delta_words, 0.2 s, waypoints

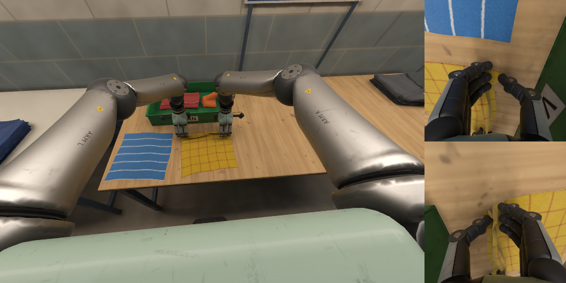R 67 633 503, 1 99 -13, 9 -13 -99, 12, tips 0 -16 144, 23 14 147, 0 14 146, -23 14 147. L -165 633 500, 0 99 -14, -8 14 99, 10, tips 0 14 144, 23 -14 147, 0 -14 146, -23 -13 147. Base. Head -5 55. Camera 653, 0 82 57, 100 0 0

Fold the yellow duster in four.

R down 2 away 2 tipaway 0 open 9t500492501i500503500m500502500r500503500 L down 2 away 2 tipaway 0 open 9t500508502i500498500m500499501r500498500 B499500500 E500497
